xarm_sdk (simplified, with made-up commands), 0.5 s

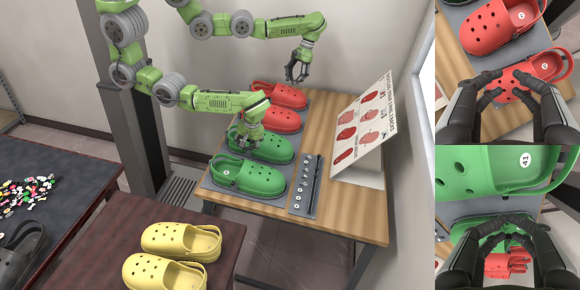R 480 -161 110, -16 30 -94, -99 2 17, 0, tips 18 -6 146, 18 7 146, -18 15 147, -18 -11 147. L 568 290 152, -21 -28 -94, -88 46 6, 16, tips 18 16 147, 18 -16 146, -18 -16 147, -18 16 147. Base. Camera 705 -1040 898, -28 70 -66, 94 34 -3
right.set_servo_cartesian([480.4, -160.6, 109.7, 169.8, 17.2, -94.2])
right.set_gripper_position(0)
right.move_thumb(18.4, -6.3, 146.0)
right.move_index(18.4, 7.0, 145.9)
right.move_middle(-18.4, 14.6, 146.5)
right.move_ring(-18.4, -10.8, 146.8)
left.set_servo_cartesian([568.3, 289.6, 152.5, 176.6, -20.1, -116.5])
left.set_gripper_position(105)
left.move_thumb(18.4, 15.7, 146.8)
left.move_index(18.4, -15.8, 146.4)
left.move_middle(-18.4, -16.2, 146.6)
left.move_ring(-18.4, 16.4, 146.7)
base.move(0.0, 0.0, 0.0)

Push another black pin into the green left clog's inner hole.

right.set_servo_cartesian([484.8, -161.1, 107.2, 169.5, 17.2, -94.3])
right.move_thumb(18.4, -4.9, 145.0)
right.move_index(18.4, 3.6, 144.2)
right.move_middle(-18.4, 8.4, 144.0)
right.move_ring(-18.4, -5.0, 144.0)
left.set_servo_cartesian([573.5, 289.2, 149.5, 176.3, -20.2, -116.4])
left.set_gripper_position(104)
left.move_index(18.4, -16.4, 146.9)
left.move_middle(-18.4, -16.1, 146.7)
left.move_ring(-18.4, 16.3, 146.7)
base.move(-1.7, 0.5, 0.0)
